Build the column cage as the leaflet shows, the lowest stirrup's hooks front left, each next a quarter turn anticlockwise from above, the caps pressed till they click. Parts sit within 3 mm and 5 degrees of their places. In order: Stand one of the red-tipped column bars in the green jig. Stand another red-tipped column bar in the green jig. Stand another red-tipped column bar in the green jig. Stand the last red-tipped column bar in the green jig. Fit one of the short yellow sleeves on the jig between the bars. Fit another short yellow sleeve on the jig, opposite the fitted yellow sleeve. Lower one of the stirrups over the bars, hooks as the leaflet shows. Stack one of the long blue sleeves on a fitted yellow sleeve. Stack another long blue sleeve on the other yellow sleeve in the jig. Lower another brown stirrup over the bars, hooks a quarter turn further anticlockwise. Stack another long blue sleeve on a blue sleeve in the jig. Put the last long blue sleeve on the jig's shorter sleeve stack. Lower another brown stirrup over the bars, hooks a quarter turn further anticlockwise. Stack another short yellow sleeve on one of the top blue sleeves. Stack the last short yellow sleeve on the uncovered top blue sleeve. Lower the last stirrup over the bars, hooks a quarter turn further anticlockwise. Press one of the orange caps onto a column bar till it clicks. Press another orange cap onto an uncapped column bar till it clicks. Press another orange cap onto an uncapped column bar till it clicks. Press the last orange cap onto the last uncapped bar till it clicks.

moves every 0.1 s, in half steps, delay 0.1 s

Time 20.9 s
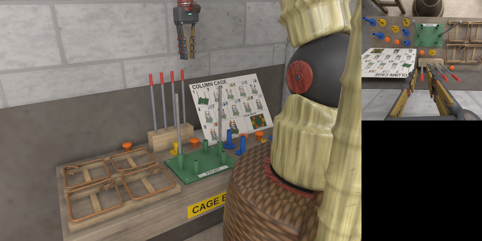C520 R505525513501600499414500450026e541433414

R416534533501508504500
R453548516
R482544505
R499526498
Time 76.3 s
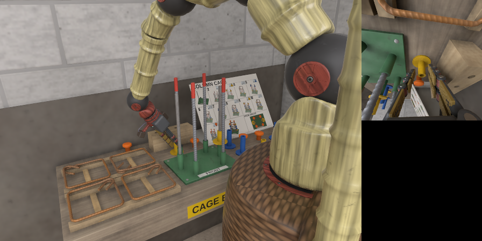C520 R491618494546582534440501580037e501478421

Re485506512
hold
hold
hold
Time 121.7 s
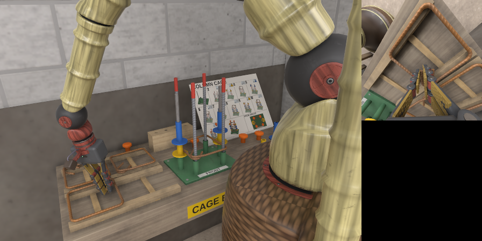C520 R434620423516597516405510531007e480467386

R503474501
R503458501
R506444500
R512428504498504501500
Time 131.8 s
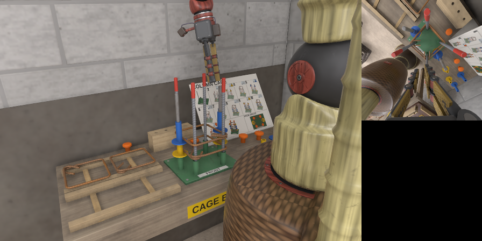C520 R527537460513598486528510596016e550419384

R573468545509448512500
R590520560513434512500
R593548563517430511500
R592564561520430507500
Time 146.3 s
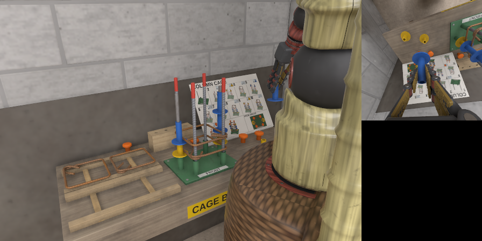C520 R592558486488588546403498477019e571427377

R404412469496528500500
R407420470498526501500
R405430470500526500500
R404434469500528500500
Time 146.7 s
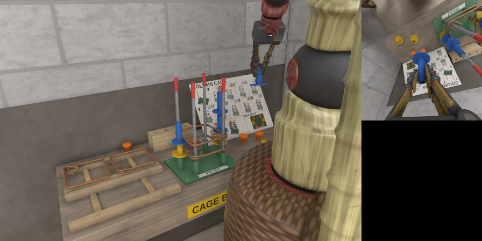C520 R570538479499589545400500498019e563417362

R399440466500530500500
R387442464502532499500
R374450459504536499500
R367458457504538499500
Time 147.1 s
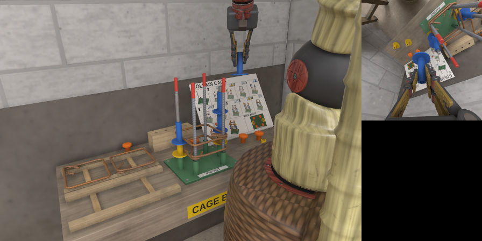C520 R550527473510589545402502519019e562415352

R365468456506538500500
R364478459506538500500
R363488457508538499500
R365498456508538499500
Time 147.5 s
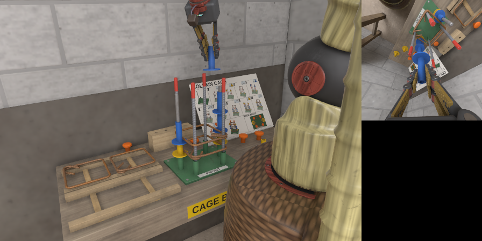C520 R524521465524586544410503544019e559416356

R374512459510534498500
R398534464508528499500
R428550474506520500500
R463554487504512500500
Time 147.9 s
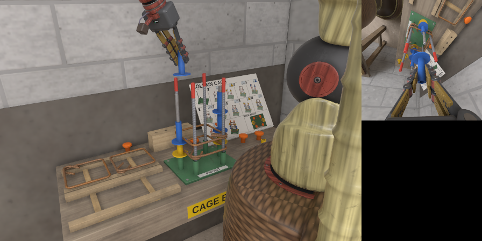C520 R501522458536583542422502562019e545419366

R487540494
R501520497
hold
R502496499
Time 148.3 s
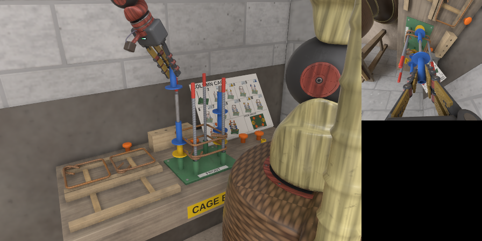C520 R494533455539582542427500568019e538422370

hold
hold
hold
hold
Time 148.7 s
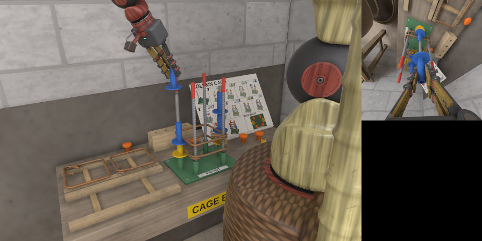C520 R494533455539582542427500568019e538422370

R505496502
hold
hold
hold
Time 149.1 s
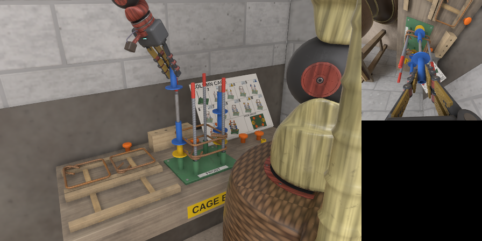C520 R494533456539582542427500568019e538422370

R509510501502500499500
R514524503
R512530504501500497500
R505526502
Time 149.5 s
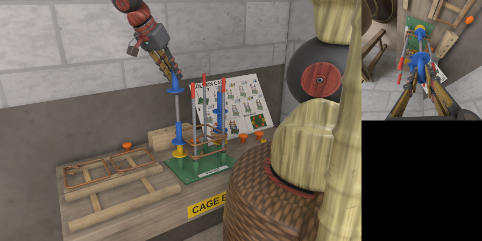C520 R495536456539582542427500568019e537423371

R502530499
R502540499
R504558499
R504576499
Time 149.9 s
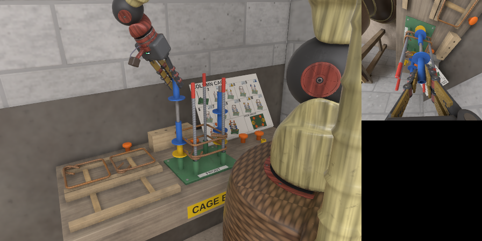C520 R495544456540581542427500568019e534425373

R504582499
R502576499
R501556497
R503538497
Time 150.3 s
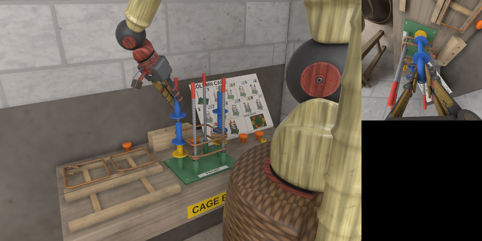C520 R496560456540581542427501568019e528431379

R502516499
R504504499
hold
hold
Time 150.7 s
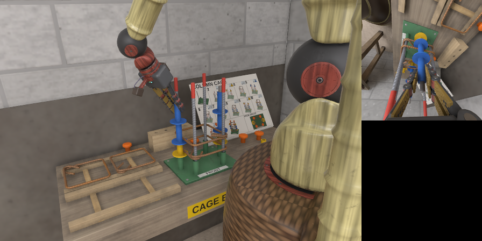C520 R496564456540581543427500568020e525433380

R502498499500500500518
hold
hold
hold
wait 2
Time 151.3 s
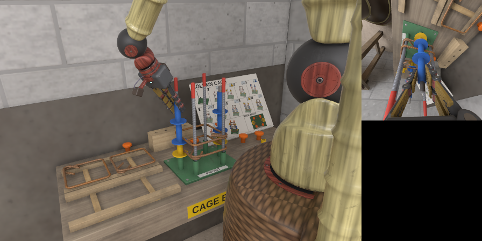C520 R496564456540581543427500568026e525433380

hold
hold
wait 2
R481478478
R456458453500498500478
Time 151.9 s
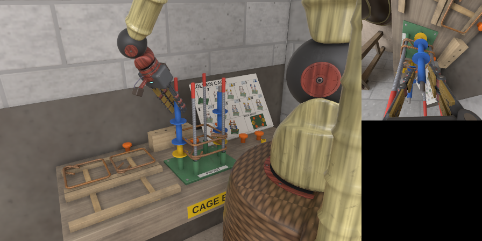C520 R496564456540581543427500568038e525433380

R421446434495490498500
R399456434488480496500
R380484456476462494500
R376516484467446493500
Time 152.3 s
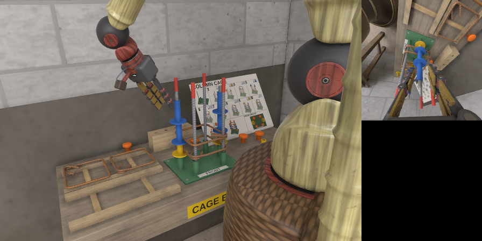C520 R485557447539581543424502565037e523430374

R381542510465434492500
R386552521466430494500
R394556524469430497500
R394554524471428498500
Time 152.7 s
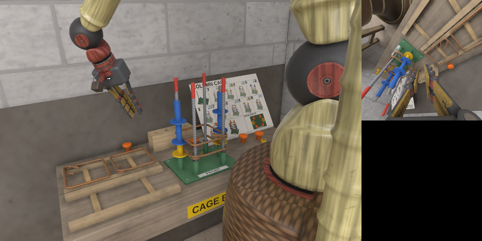C520 R458562445527589537405519524016e511436379

R394554524477426501500
R392556527479426502500
R392558527482426503500
R393558529484424504500
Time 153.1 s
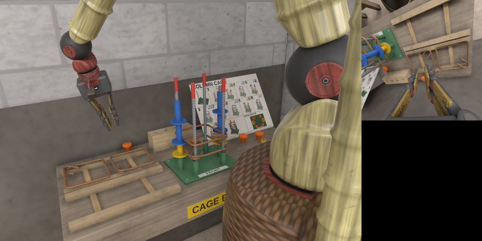C520 R436574450512595530406521473016e500444387

R394558526487424505500
R394560526490424508500
R396570525495424508500
R402582523497428510500
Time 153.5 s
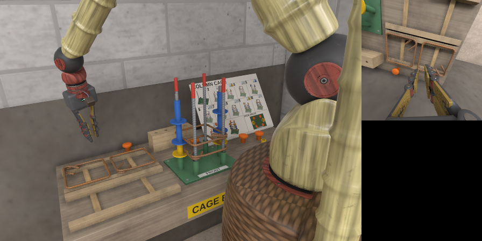C520 R414586455498597522431515429016e489457395

R419588519499440509500
R443586514499458509500
R471570509500476506500
R491550504
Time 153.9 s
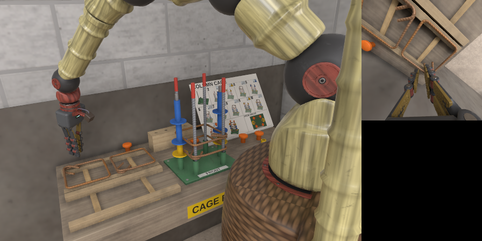C520 R397604459486598517465511407016e480474402

R500526500501496504500
hold
hold
hold
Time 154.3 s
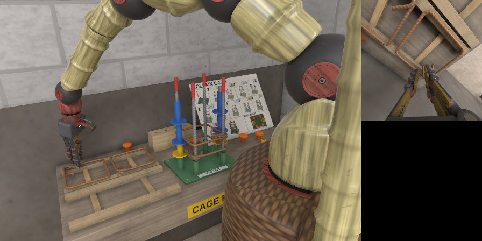C520 R396611460483597516469510405016e478479403

hold
R500518500
R497536499500500500484
R499544498
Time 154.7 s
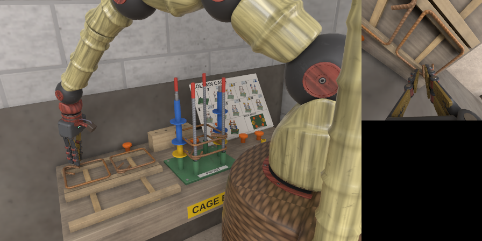C520 R396611460483597516469510405016e478480403

R500530500
R503512501
R506502500500500500500
hold
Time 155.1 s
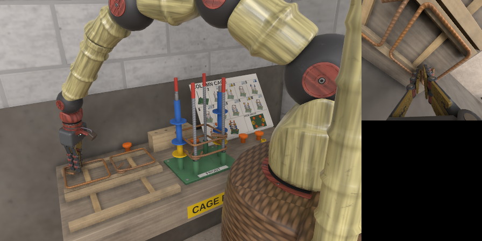C520 R395619460483597516469510405007e476485404

hold
R502498499
hold
hold
hold
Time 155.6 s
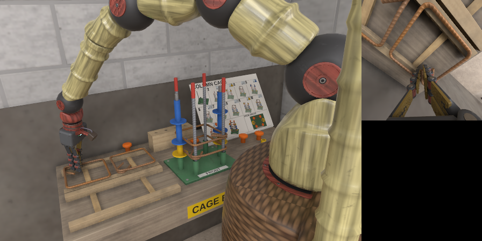C520 R395619460483597516469511405007e476485404

hold
R502488499
R502476499
R503456501
R507440502500502500500
R514426503500504500500
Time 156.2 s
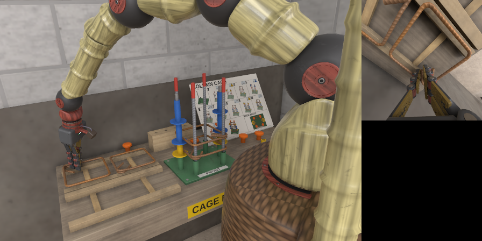C520 R395616459483597516469511405007e477483404

R523418504498508501500
R537408507497512499500
R552402508495518498500
R566398511495522498500
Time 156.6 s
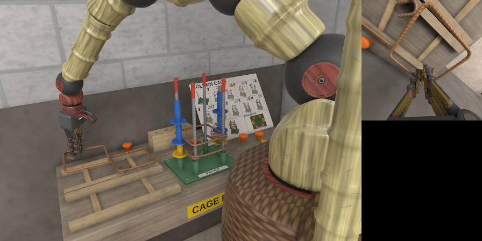C520 R399601460484597517464510407007e482471402

R577400511495526498500
R587404513495528498500
R591408512494530496500
R591408514494532496500
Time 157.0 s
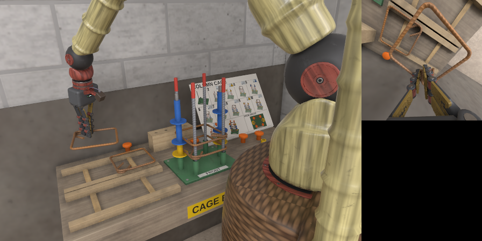C520 R413582462487598517449508414007e494455400

R589408513497532497500
R591408514497532497500
R595412512496532495500
R596412514496532495500
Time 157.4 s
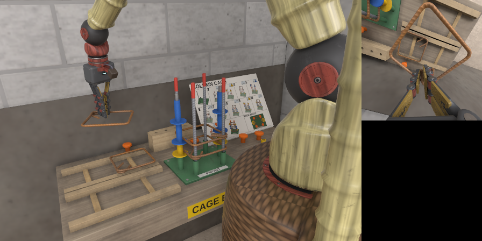C520 R431565465491598517432506427007e507441396

R598416514497534497500
R600418515497534497500
R603422516497536497500
R605426515499536496500
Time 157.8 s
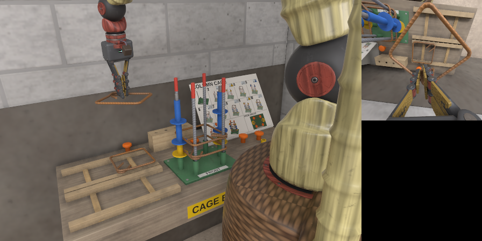C520 R450549467496599516417506444007e520431391

R607430516499538496500
R611434515499538496500
R613438516499540496500
R615446515500540496500
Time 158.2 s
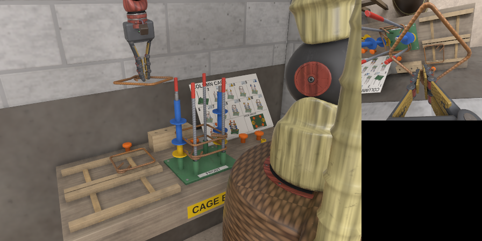C520 R471535470501599516406507466007e532424386

R616450517500542496500
R620456516502542495500
R621460518503542497500
R617468515503540497500
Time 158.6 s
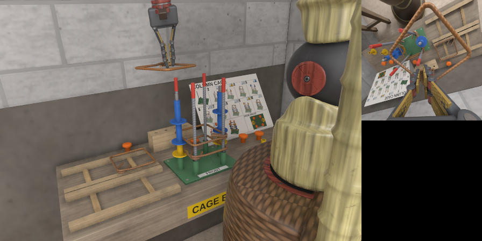C520 R494526474507599515401508494007e542419381

R608478514503538497500
R595492512502534495500
R577508511503528497500
R556524506503520497500
